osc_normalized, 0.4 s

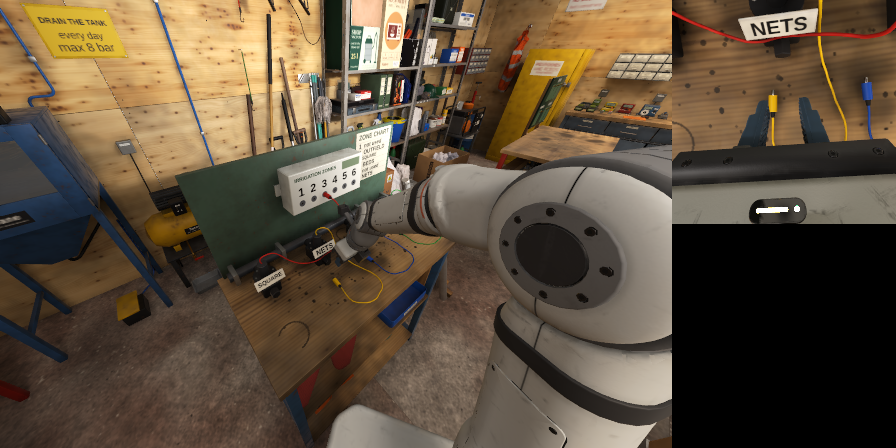R 459 296 987, 22 35 -91, 84 -55 -1, 32. Base. Head 18 38. Camera 6 176 1482, 75 24 -61, 31 -95 0

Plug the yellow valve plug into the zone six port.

[-0.131, 0.036, -0.218, -0.001, -0.001, -0.094, 0.42, 0.000, 0.000, 0.000, 0.000, 0.000]
